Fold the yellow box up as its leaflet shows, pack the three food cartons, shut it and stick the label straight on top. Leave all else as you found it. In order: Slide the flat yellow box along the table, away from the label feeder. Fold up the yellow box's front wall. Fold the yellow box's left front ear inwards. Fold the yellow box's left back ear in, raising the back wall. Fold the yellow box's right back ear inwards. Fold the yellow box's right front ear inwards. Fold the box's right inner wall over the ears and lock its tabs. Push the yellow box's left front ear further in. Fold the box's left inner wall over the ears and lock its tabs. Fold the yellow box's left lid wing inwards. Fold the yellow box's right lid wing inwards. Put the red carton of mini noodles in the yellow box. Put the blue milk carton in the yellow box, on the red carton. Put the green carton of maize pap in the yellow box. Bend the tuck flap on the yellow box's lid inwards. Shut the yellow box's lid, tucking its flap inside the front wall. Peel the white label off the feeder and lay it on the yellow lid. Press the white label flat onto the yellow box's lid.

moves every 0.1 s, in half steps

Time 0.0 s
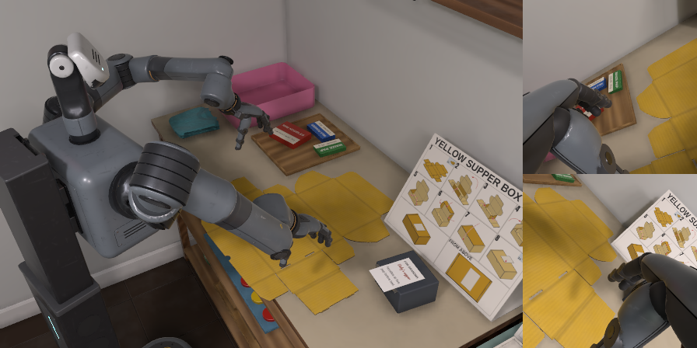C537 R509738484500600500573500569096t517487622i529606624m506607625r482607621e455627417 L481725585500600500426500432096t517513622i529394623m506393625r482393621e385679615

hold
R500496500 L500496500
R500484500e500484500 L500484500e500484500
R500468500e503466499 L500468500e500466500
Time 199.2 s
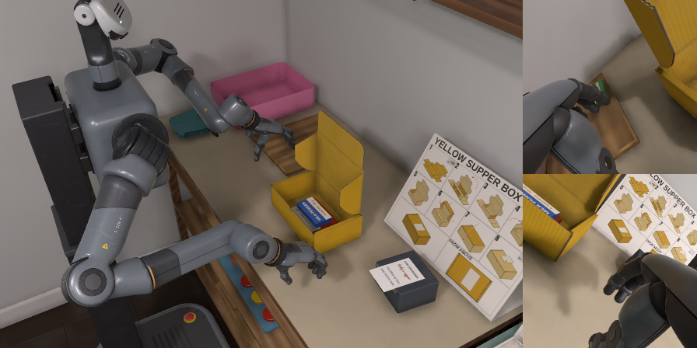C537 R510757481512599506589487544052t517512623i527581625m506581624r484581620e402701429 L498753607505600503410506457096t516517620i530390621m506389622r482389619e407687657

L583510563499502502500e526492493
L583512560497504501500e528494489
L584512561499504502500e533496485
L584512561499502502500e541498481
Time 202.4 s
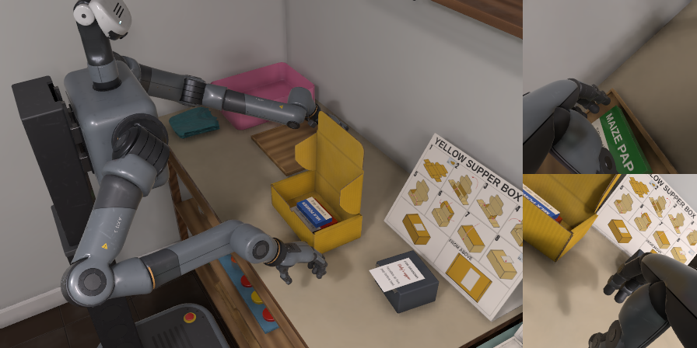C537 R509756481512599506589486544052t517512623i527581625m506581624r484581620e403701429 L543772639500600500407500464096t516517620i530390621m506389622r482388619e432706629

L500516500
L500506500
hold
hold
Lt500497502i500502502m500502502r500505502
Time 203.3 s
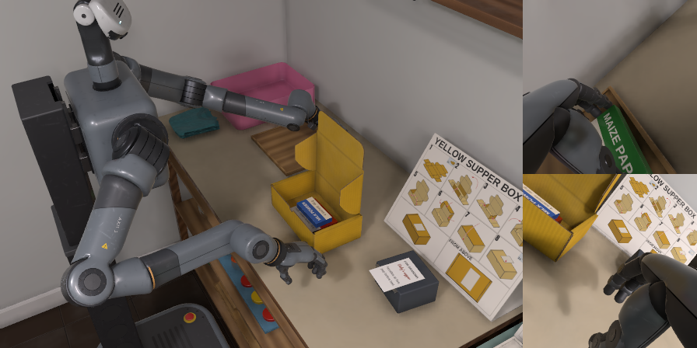C537 R509757481512599506589487544052t517512623i527581625m506581624r484581620e403701429 L543774639500600500407500464096t516511622i529396624m506395624r482398621e432706628

Lt500483504i500507502m500504500r500503501
Lt500481504i499511503m500506501
hold
L500498500t501481503i499512502m500507501
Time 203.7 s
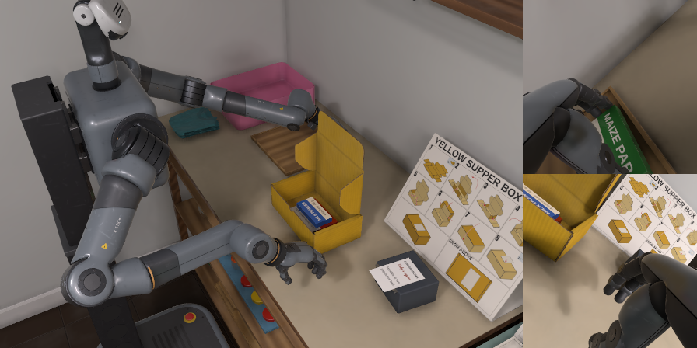C537 R509756481512599506589486544052t517512623i527581625m506581624r484581620e403701429 L543773639500600500407500464095t516508623i529397625m506397625r483399621e432706628

L499480502
L497456501500498500500
L497428501
L493414496e485476538
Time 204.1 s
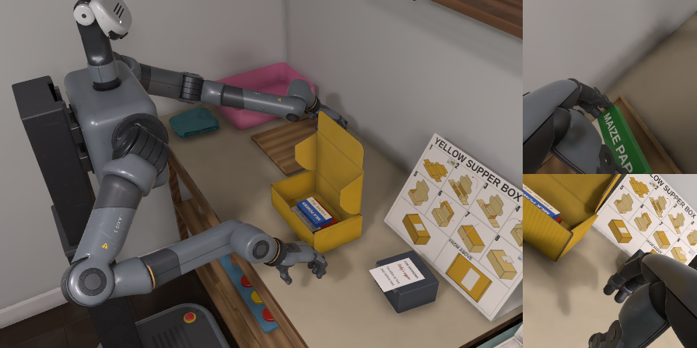C537 R509757481512599506589487544052t517512623i527581625m506581624r484581620e403701429 L543762639500600500407500463094t516508623i529398624m506398625r483400621e430704632

L467434477
L437466457500498500500
L420484447501496498500
L413486442501496498500
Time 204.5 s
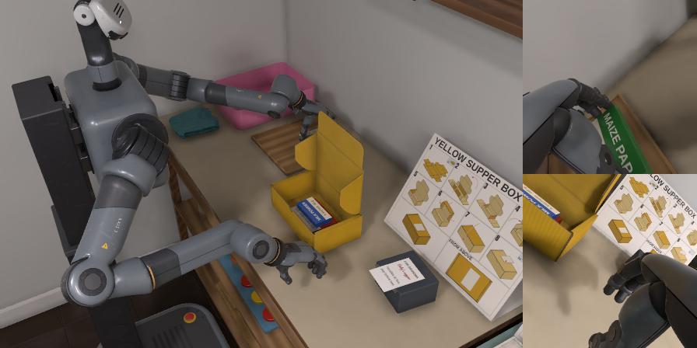C537 R509756481512599506589487544052t517512623i527581625m506581624r484581620e403701429 L529754630502600501408502461094t516508623i529398624m506398625r483400621e419707640

L412490441500496500500
L414490441500498500500e440520519
L414490441500498500500e444514517
L414490441500496500500
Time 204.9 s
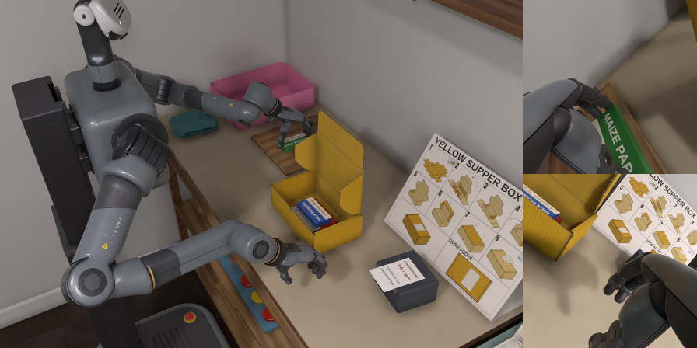C537 R509756481512599506589487544052t517512623i527581625m506581624r484581620e403701429 L510751617504600502409504459094t516508623i529398624m506398625r483400621e405711645

L413490440500496500500
L412492441500496500500
L412492441501496498500e455516500
L413490442e459514498
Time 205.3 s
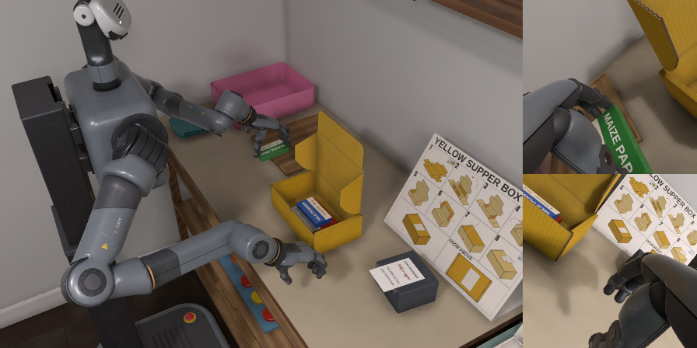C537 R509757481512599506589487544052t517512623i527581625m506581624r484581620e403701429 L491748604506600503410506456094t516508623i529398624m506398625r483400621e394716645

L414490441500498500500e464516494
L421492438500496500500e475518487
L462494429
L508498417
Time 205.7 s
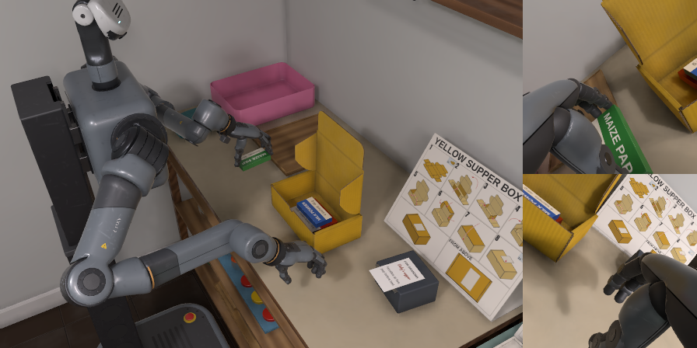C537 R509756481512599505589486544052t517512623i527581625m506581624r484581620e403701429 L479746590507600503411507454094t516508623i529398624m506398625r483400621e390720642

L538502410
L550502406
L550500406e585512433
L548498410e581502433
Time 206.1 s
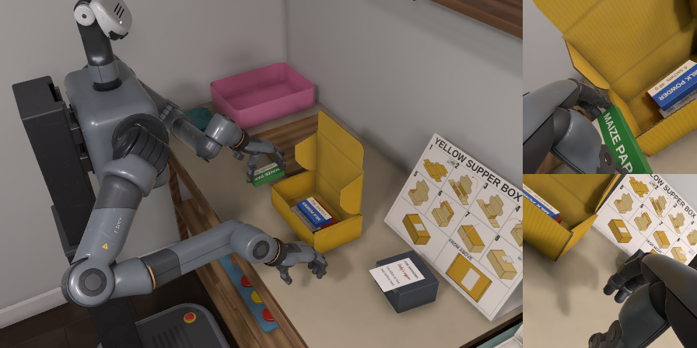C537 R510757481512599505589487544052t517512623i527581625m506581624r484581620e403701429 L490746570506600503411506454094t516508623i529398624m506398625r483400621e409725627

L550498414e572498432
L559502422e565492432
L577506447498500503500e560484443
L594510472496500507500e556476453
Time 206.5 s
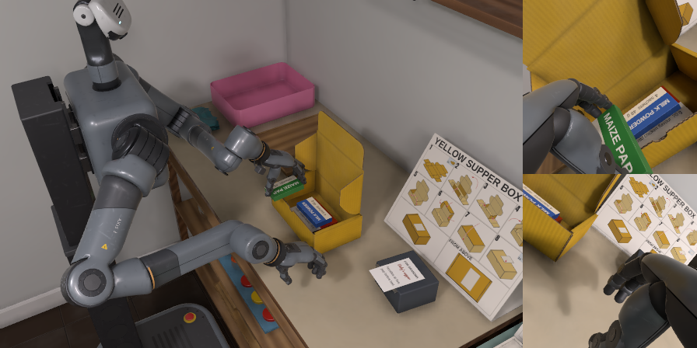C537 R509757481512599506589486544052t517512623i527581625m506581624r484581620e402701429 L505747555503600503411504454094t516508623i529398624m506398625r483400621e424723613

L602512482494500506500e554468456
L595512485494500506500
L559506493
Lt502482503r499502500
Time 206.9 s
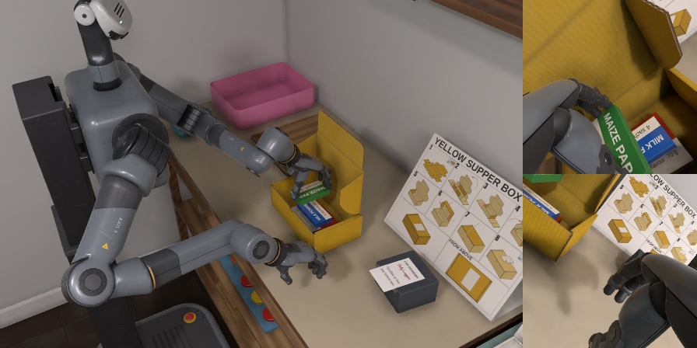C537 R510757481512599506589487544052t517512623i527581625m506581624r484581620e402701429 L521750552499600500411499454094t516508623i529398624m506398625r483400621e434716603

hold
hold
hold
hold
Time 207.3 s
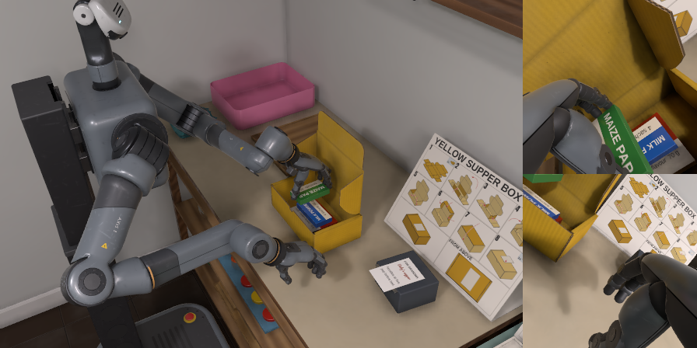C537 R509756481512599505589486544052t517512623i527581625m506581624r484581620e403701429 L521749552500600500411500454094t517508623i529398624m506398625r483400621e434717604

L503500499
L502500501
hold
hold
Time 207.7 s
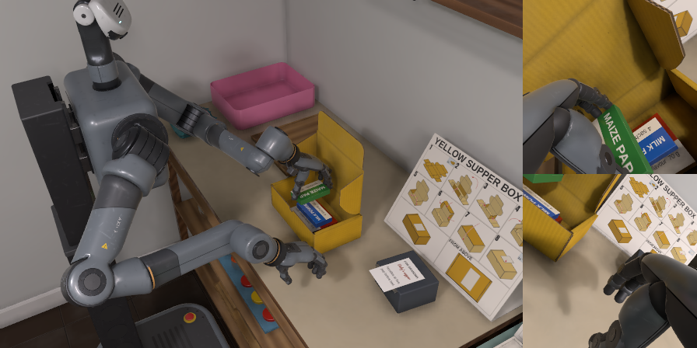C537 R509756481512599506589486544052t517512623i527581625m506581624r484581620e403701429 L521750552500600500411500454094t517508623i529398624m506398625r483400621e434717604

L504520498
L508540495
L505550496i500512503r499502500
L501552498
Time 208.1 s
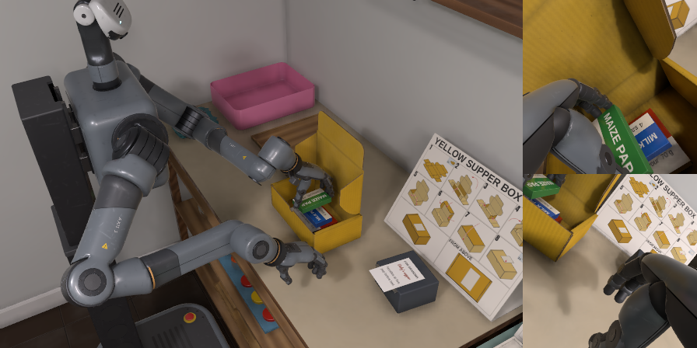C537 R510757481512599506589487544052t517512623i527581625m506581624r484581620e403701429 L522759552499600500411499454094t517508623i529398624m506398625r483401621e433718602

L500540500499500497500
L499526502t500482503i500512502r499503501
L499520502
L500516500i500512502r499502500
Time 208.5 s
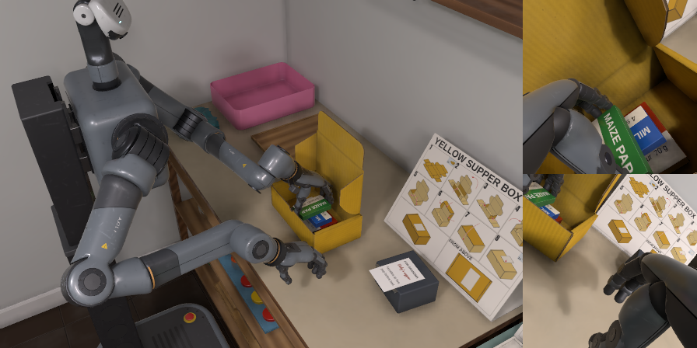C537 R509756481512599506589486544052t517512623i527581625m506581624r484581620e403701429 L522764552501600500411501454094t517509623i529399624m506398625r483401621e432719602

L500512500i500511502m500505500r499502500
Li500510502r499502501
Li500510502r499504501
Li500511502r499504501
L502500501t502481503i500511502r499503501
Li500510502r499503501
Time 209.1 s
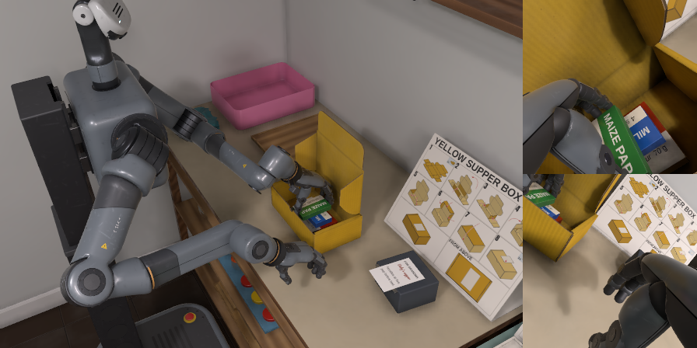C537 R509756481512599506589486544052t517512623i527581625m506581624r484581620e403701429 L522764552500600500411500454094t516509623i529399624m506398624r483400621e432719601

Li500510502r499503501
L500502500i500510502r499502500
Li500510502r499502500
L500500500i500510503r499502500
Li500510503r499503501
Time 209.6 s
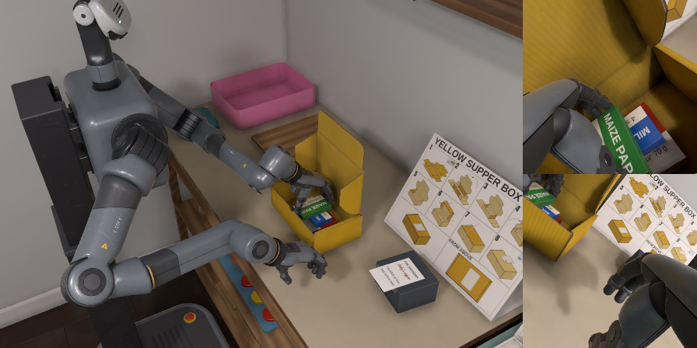C537 R509756481512599506589486544052t517512623i527581625m506581624r484581620e403701429 L522764552500600500411500454094t517509623i529398625m506398624r483400621e432719601

Li500511502r499504501
Li500511502r499503501
Lt501486503i500508502m500504501r499502500
Lt500495501i500502501m500501500r500501500
Lt500501500i500499500m500499500r500499500
